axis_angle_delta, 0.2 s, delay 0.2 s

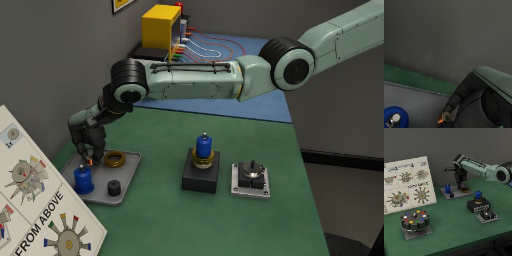R 804 365 24, 0 0 -100, 96 -28 0, 5, tips 19 40 149, 21 74 150, 8 53 81, -13 49 72. Camera 385 929 517, 24 -83 -51, -95 -31 6

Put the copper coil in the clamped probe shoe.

position: 0.0 0.0 1.7; gripper: 0.0; thumb: 0.2 1.2 -0.4; index: 0.2 -1.2 -0.4; middle: 0.0 0.1 -0.4; ring: 0.0 0.1 -0.3
